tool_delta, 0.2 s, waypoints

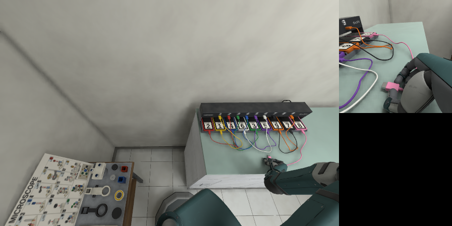R 604 787 212, 7 69 72, 100 -1 -9, 4, tips 18 33 106, 18 60 107, 7 43 70. Base. Head 60 55. Camera 784, 0 82 57, 100 0 0

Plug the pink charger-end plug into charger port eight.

R501499499500500500496t502521489i504481489m500500497 B500500500
